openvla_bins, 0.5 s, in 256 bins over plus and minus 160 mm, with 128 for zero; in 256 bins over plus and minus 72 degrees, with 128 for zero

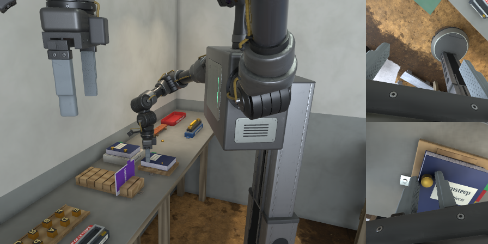R -178 183 1362, -2 95 31, -13 -31 94, 26. L -154 -39 410, -2 95 31, -8 -31 95, 110. Base. Camera 668, 2 -95 -31

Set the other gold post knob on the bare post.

135 97 165 128 110 122 66 128 128 128 128 128 128 255 128 128 128
